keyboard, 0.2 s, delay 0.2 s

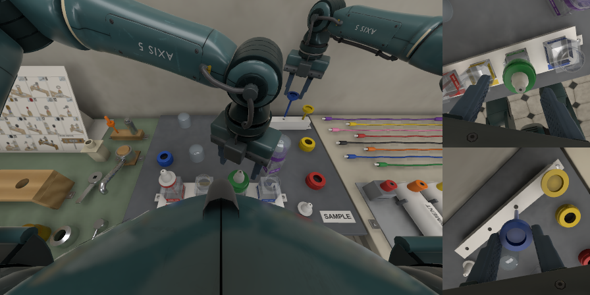R 251 311 483, 0 100 0, 88 0 -47, 39. L 39 301 184, 0 100 1, 86 0 -50, 66. Base. Head 0 52. Camera 480, 0 79 62, 100 0 0

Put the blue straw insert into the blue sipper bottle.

R> a15 r26 s37 q3 x8 L> a27 f14 w31 q8 z9
